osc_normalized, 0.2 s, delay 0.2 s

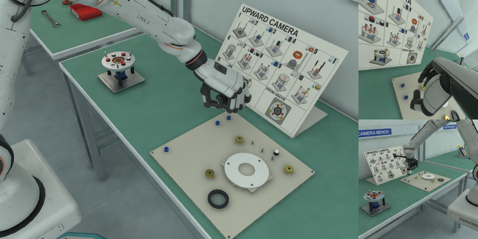R 700 -93 71, 4 -6 -100, 58 -81 7, 13, tips 24 42 154, 24 91 156, 9 61 106, -14 57 93, -30 56 84. Camera 101 -565 720, 48 56 -68, 76 -65 0

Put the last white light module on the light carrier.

[0.041, -0.300, -0.044, 0.015, -0.001, -0.170, 0.81, 0.000, 0.000, 0.000, 0.000, 0.000, 0.000, 0.000, 0.000, 0.000, 0.000, 0.000, 0.000, 0.000, 0.000, 0.000]
